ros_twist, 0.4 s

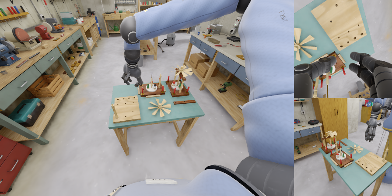R 722 -28 259, 34 6 -94, 53 81 24, 31, tips 0 -27 177, 15 26 178, -15 26 178. Base. Camera 136 -19 698, 69 -13 -71, -19 -98 0

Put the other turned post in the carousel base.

twist: {linear: {x: -0.149, y: 0.221, z: -0.051}, angular: {x: -0.02, y: -0.01, z: 0.12}}
gripper: {position: 0.031}
thumb: {thumb_x: 0.000, thumb_y: 0.000, thumb_z: 0.000}
index: {index_x: 0.000, index_y: 0.000, index_z: 0.000}
middle: {middle_x: 0.000, middle_y: 0.000, middle_z: 0.000}
cmd_vel: {linear: {x: 0.000, y: 0.000}, angular: {z: 0.000}}
